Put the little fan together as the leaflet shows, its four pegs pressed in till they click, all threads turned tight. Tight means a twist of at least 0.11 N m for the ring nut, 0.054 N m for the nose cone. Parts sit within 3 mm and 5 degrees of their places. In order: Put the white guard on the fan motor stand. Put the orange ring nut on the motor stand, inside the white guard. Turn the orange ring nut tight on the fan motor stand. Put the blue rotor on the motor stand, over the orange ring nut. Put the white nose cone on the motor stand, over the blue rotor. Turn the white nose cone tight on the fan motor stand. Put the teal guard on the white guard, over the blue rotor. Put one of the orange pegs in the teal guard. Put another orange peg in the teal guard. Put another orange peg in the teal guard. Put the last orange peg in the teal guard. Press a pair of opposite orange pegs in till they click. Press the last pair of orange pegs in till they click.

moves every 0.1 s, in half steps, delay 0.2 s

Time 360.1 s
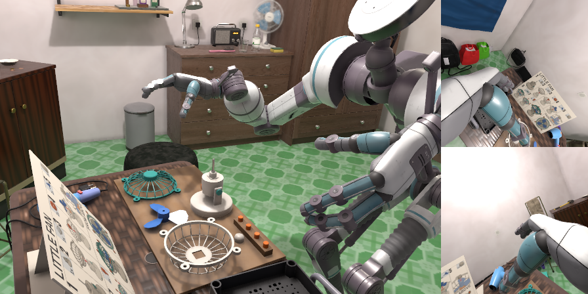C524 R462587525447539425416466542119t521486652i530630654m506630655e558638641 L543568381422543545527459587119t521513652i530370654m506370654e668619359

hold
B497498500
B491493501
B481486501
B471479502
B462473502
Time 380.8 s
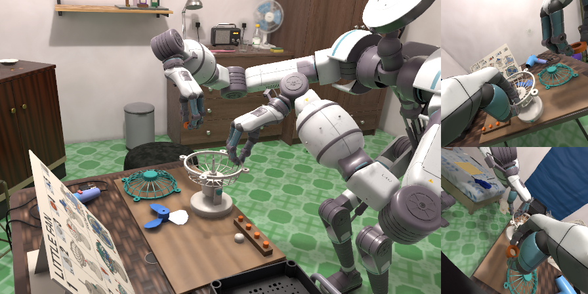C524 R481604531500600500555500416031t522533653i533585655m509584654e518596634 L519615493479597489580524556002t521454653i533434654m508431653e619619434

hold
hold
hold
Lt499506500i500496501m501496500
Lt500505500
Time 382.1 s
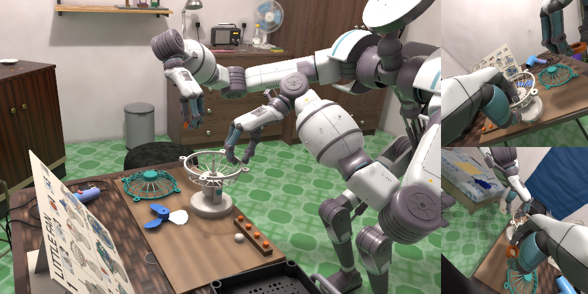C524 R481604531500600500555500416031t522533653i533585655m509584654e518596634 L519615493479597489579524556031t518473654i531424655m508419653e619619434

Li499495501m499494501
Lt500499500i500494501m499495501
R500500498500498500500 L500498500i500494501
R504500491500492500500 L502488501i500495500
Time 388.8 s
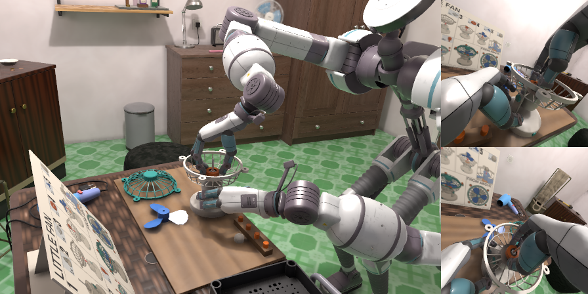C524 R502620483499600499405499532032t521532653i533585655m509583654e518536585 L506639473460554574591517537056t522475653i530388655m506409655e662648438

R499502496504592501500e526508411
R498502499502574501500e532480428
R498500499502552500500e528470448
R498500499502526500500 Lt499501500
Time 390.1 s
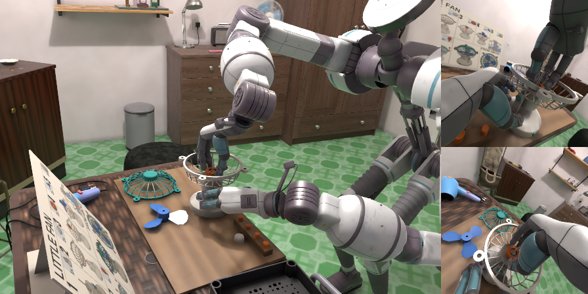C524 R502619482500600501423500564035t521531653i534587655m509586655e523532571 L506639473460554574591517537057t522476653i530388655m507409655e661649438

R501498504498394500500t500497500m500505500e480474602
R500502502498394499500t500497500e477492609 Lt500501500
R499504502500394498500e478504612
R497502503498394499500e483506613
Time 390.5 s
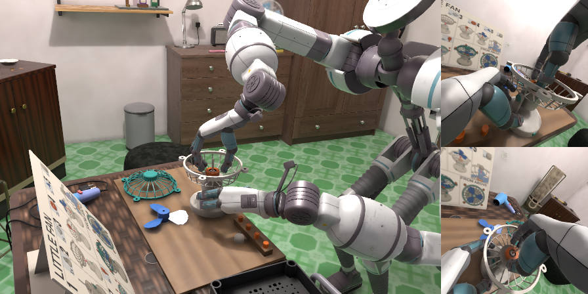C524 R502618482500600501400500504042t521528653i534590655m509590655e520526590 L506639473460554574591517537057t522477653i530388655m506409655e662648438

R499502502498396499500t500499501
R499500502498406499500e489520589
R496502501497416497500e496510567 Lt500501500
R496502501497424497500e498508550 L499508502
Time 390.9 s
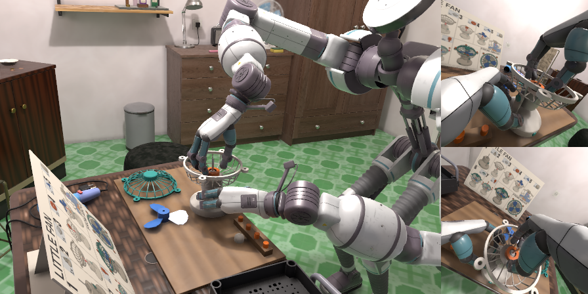C524 R502618483499600502423500437044t521526653i534590655m509591655e517528610 L506639473460554574591517537058t522477653i530388655m507410655e662648438

R496500501497432497500
R496502501498440499500e493528529 Lt500501500
R496504501500442498500
R498502499499442496500e492534508
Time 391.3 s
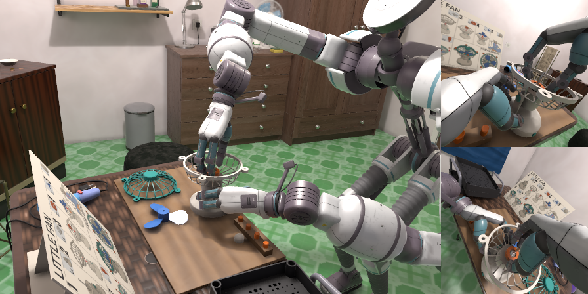C524 R502618483499600501462500407044t521526654i534590655m509591655e516530618 L506639473460554574591517537059t522478653i530388655m507410655e662648438

R496504499499444496500
R496502499500444498500
R496504501500442498500e486572493
R498502499501434498500
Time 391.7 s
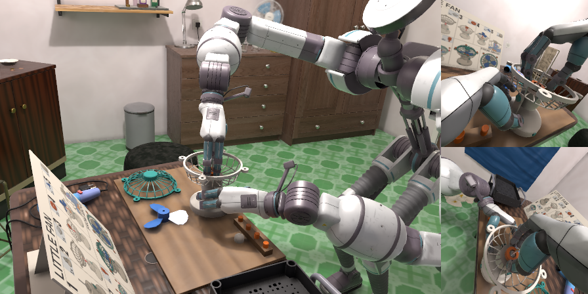C524 R502618483499600500502500400044t521526654i534590655m509591655e514540619 L506639473460554574591517537059t522478653i530388655m507410655e662649438

R500502498501428498500
R500504498501418498500e493560440
R498504499501408498500
R499502496502398500500e504536392
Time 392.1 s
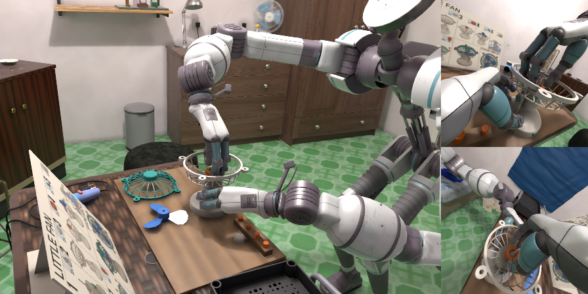C524 R501618483499600500550500413044t521526654i534590655m509591655e512554612 L506639473460555574591517537059t522478653i530388655m507410655e662648438

R499504496504394499500
R499500496504394499500e519510368
R501502498504394499500
R501502498504402501500e531494381
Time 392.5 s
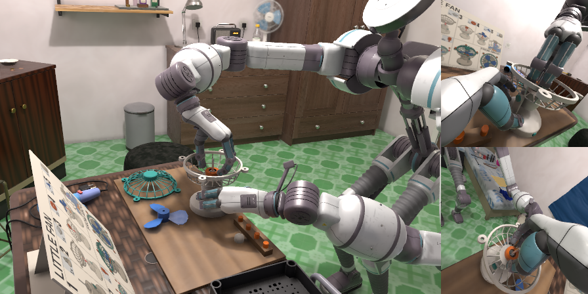C524 R501618483500600498598499478044t521526654i534590655m509591655e514560590 L506639473460554574591517537059t522478653i530388655m507410655e662648438

R500500498504420501500 Lt500501500
R500500498505446503500
R500502500505472503500
hold
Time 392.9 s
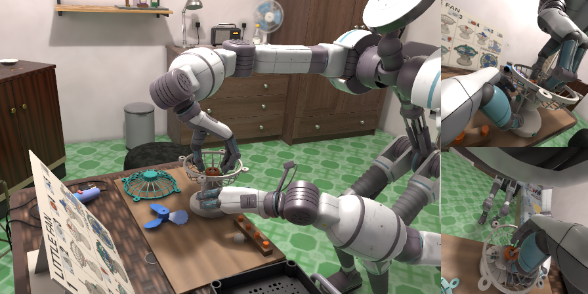C524 R501618482501600498597499525044t521526654i534590655m509591655e519559572 L506639473460554574591517537060t522479653i530388655m507410655e662648438

hold
hold
hold
R496506501502500500500t501504500i500496500m500496500
R492510500t501507500i500494500m500494500
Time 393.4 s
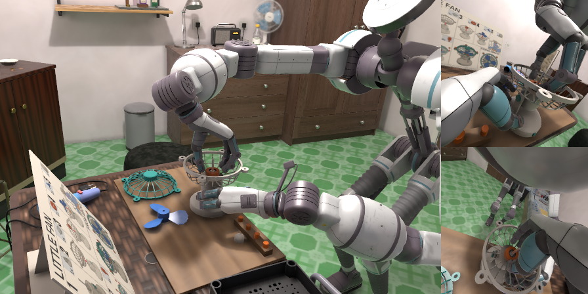C524 R501618482500600500596500529044t521526654i534590655m509591655e519559571 L506639473460554574591517537060t522479653i530388655m507410655e662648438

R494512499502502500500i500494500m500494500
R498508499500506500500t500505500i500494500m500494500
R498504500500522502500t500502499i500498499m500498499e493496520
R496504501500542502500t500506498i500497499m500497498
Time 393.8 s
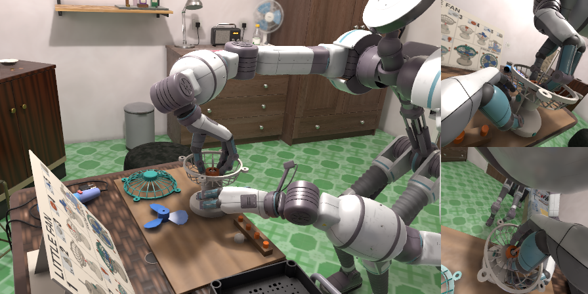C524 R501619482500600501596499528033t522532654i534585655m509586655e520560570 L506639473460554574591517537060t522479653i530388655m507410655e662648438

R496506501500568500500e478500569
R496506501498586500500i499497499
R497504503498596500500
R499504502496598501500i499496499e475500624
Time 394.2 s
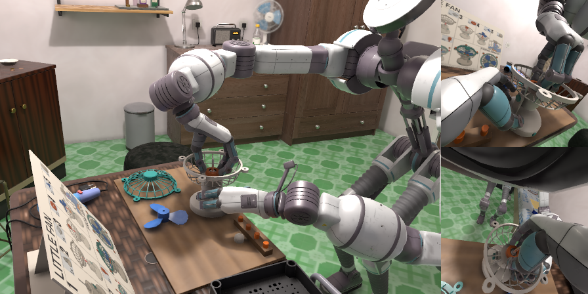C524 R501620483499600502600501494032t522534653i534585655m509586654e516559582 L506639473460554574591517537060t522479653i530388655m507410655e662648438

R498504500496600499500e482482622
R498504500496600499500
R498502500496596501500
R498504500496592501500e502450582
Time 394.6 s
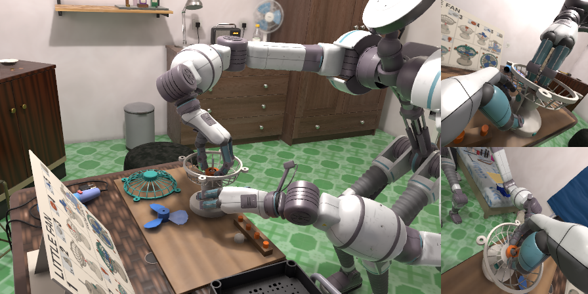C524 R501620483499600503567503426032t522533653i534585654m509585654e512556604 L506639473460554574591517537060t522479653i530388655m506410655e662648438

R498502500494582501500
R498502500494572501500
R500502500496566501500e512428524 Le498502500
R498502499498562500500
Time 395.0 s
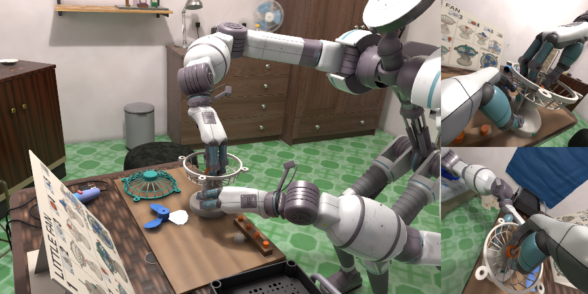C524 R501620483499600502515502401032t522533653i534585654m509585654e513545617 L506639473460554574591517537060t522479653i530388655m506409655e662648438

R500502498498560500500
R498502499498558500500e514442490 Lm500501500
R500504498498560500500e504482493 Lm500501500
R500504498500566502500e493526496
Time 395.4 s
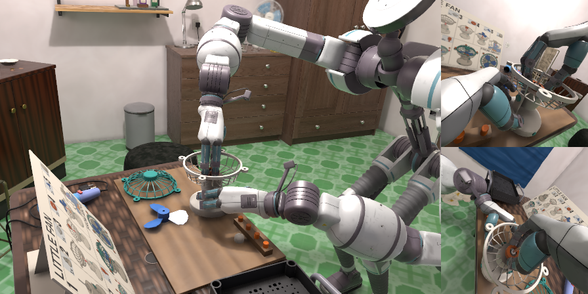C524 R501620483500600502473501404032t522532653i534585654m509584654e516531617 L506639473460554574591517537060t522479653i530388655m507409655e662648438

R498504499499570502500e485558491
R498504499499580502500e486560475
R498504499500590502500
R499504496500596502500 Lm499500500
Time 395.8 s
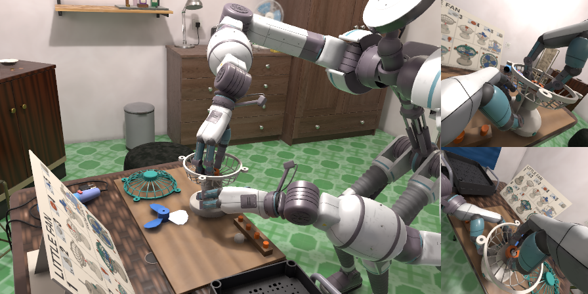C524 R501620483500600501436501423032t521532653i534584654m509584654e514538615 L506639473460554574591517537060t522479653i530388655m507409655e662649438

R499504496500598502500e507492404
R497504497500600502500t502507499i499498500m500500501
R497502497502600501500t503507499e518490390 Lm500501500
R497504497502598501500e522492388
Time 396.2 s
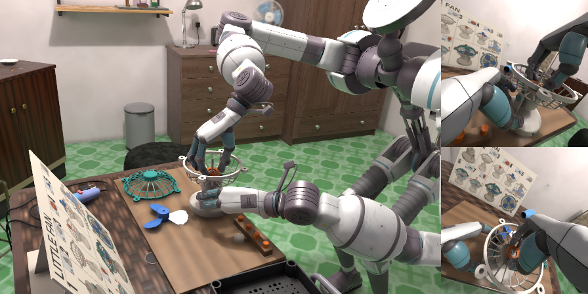C524 R501620483500600500401500488032t520531653i534583654m509584654e515539599 L506639474460555574591517537060t522479653i530388655m506409654e661648438

R497504497504598501500e523498393 Lm500501500
R500504498504598501500m500499499e530492396 Le502500500
R500504498502598500500e531498402
R500502498502584500500t503507499e525504424
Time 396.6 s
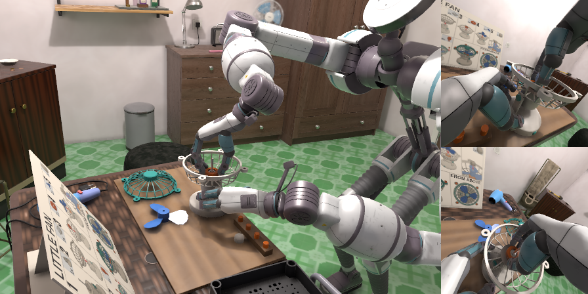C524 R501620482500600500416500554032t521532653i533583654m509585655e519538579 L506639474460554574591517537060t522479653i530388655m507409654e662648438

R500504500504566499500t503508499i500497499m500497499e525498442
R500504500504540499500t503507499e520488462
R500502500502518500500
R500504500
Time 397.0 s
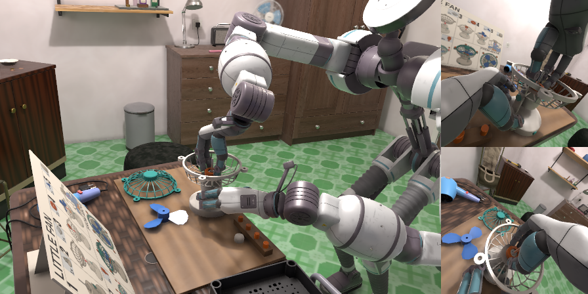C524 R501620482499600501450499587031t521533653i533583654m509585654e524536567 L506639473460554574591517537060t522479653i530388655m507409654e662648438

Lm500501500
hold
hold
Rt502504500i500498500m500498500 Lm499500500
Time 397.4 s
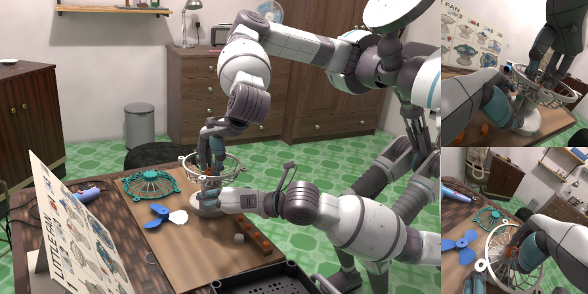C524 R501620482498600501452498588031t521533653i533583654m509585654e524536566 L506639473460554574591517537060t522479653i530388655m508409654e662648438

R500502500501496498500t500501500i500499500m500499500
R500500500501480496500t500499500i500501500m500501500
R500496500499456496500
R500494502500428498500t500499500i500501500m500501500e489464554
R502492501500406498500t500499500i500502500m500501500
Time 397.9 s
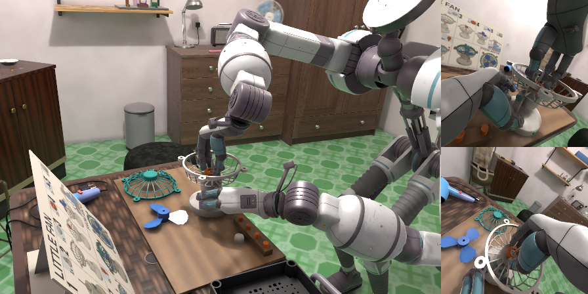C524 R501620482500600501440499580034t521531653i533584654m509586655e523535569 L506639473460554574591517537061t522479653i530388655m507408654e662648438

R502492501500396498500t500496500i500504500m500504500e482466587
R501498504500394498500t500495500i500504500e480476602
R501502504500394498500i500504500 Lm500501500
R500500502498394499500e480498612
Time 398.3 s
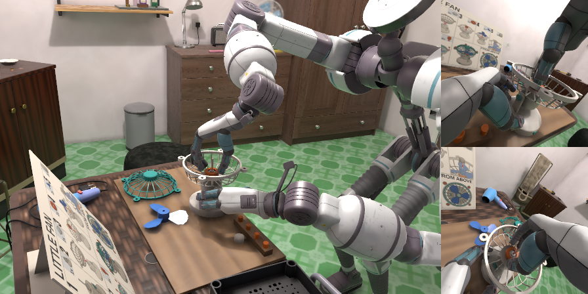C524 R501618482500600501403500523040t521528653i534588654m509589655e520528585 L506639473460554574591517537061t522479653i530388655m507408654e662648438

R500500502498394499500
R500500502498394499500e487512606
R501502504498404499500 Lt499501500
R499500502497414497500e497506571
